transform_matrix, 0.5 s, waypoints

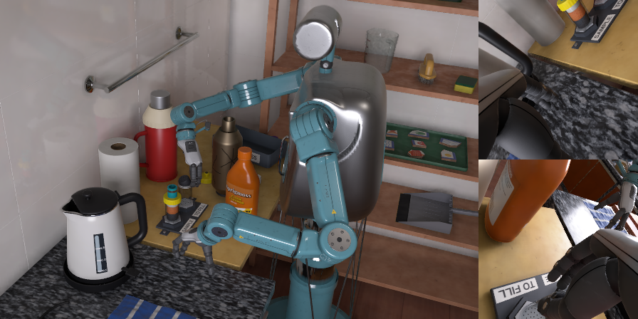R 433 72 914, 0 0 -100, -51 86 0, 23, tips 15 28 124, 21 66 126, 4 66 125. L 310 429 882, 0 0 -100, -90 43 0, 96, tips 15 12 123, 21 -106 124, 4 -106 125. Base. Camera -45 1546 1849, 19 -86 -48, -97 -25 5
right matrix: -0.859 -0.512 0.000 0.433 -0.512 0.859 -0.004 0.072 0.002 -0.003 -1.000 0.914; gripper: 0.023; thumb: 0.015 0.028 0.124; index: 0.021 0.066 0.126; middle: 0.004 0.066 0.125
left matrix: -0.432 -0.902 -0.001 0.310 -0.902 0.432 -0.004 0.429 0.004 0.000 -1.000 0.882; gripper: 0.096; thumb: 0.015 0.012 0.123; index: 0.021 -0.106 0.124; middle: 0.004 -0.106 0.125
base: 0.000 0.000 0.000

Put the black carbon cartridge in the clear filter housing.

right matrix: -0.854 -0.520 -0.017 0.442 -0.520 0.854 -0.012 0.076 0.021 -0.001 -1.000 0.920; gripper: 0.049; thumb: 0.015 0.015 0.124; index: 0.021 0.079 0.126; middle: 0.004 0.079 0.125
left matrix: -0.432 -0.902 0.001 0.310 -0.902 0.432 -0.004 0.429 0.003 -0.003 -1.000 0.882
